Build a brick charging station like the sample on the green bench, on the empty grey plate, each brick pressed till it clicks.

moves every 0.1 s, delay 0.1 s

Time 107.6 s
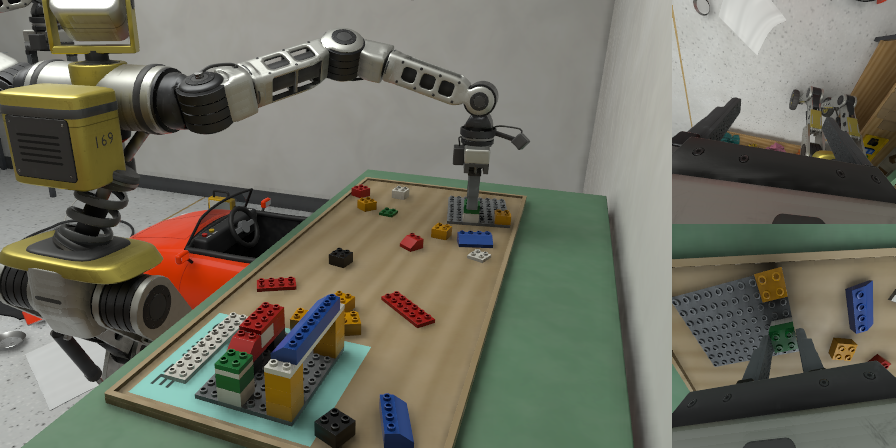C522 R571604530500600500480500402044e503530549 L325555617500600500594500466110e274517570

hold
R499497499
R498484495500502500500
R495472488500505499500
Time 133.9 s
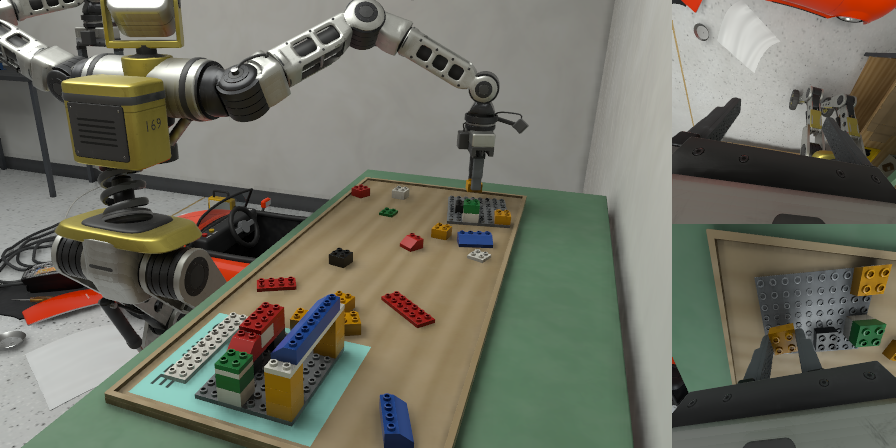C522 R581603557499600500491500400030e516519571 L342555652500600500593500462110e288517607

R526509503501507499500
R511506501
R503503501
R502502502
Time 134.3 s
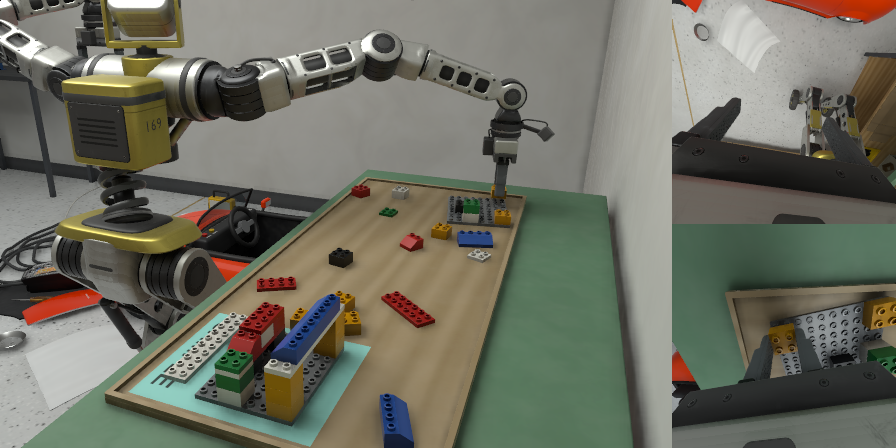C522 R592606558500600500480500402030e523532565 L342555652500600500593500462110e288517607

R501501501500500500500
hold
hold
R500500500
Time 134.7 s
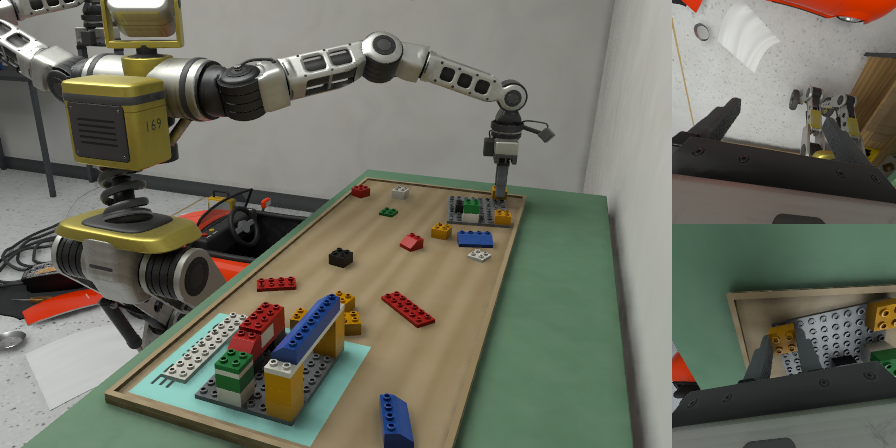C522 R593607559500600500480500402030e524533564 L342555652500600500593500462110e288517607

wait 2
R500503500
R500506499
R500506499499500499500
R500506500
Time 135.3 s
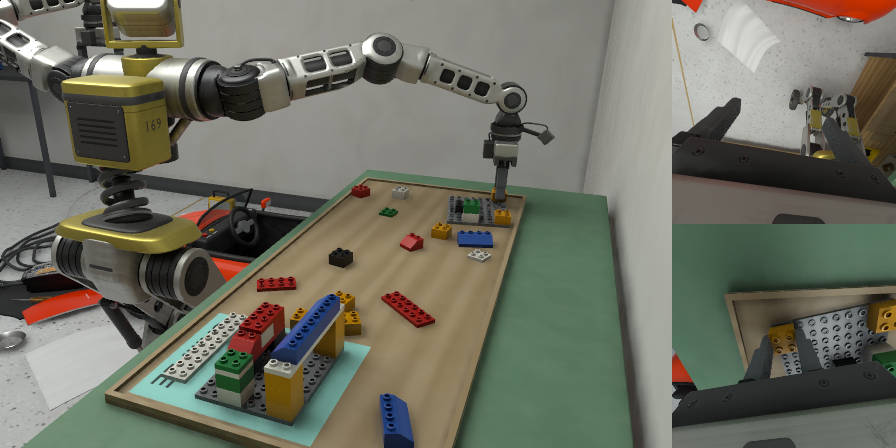C522 R593608558500600500480500402030e524533564 L342555652500600500593500462110e288517607

R500510501
R500516500
R500517500
R500515500501500501500
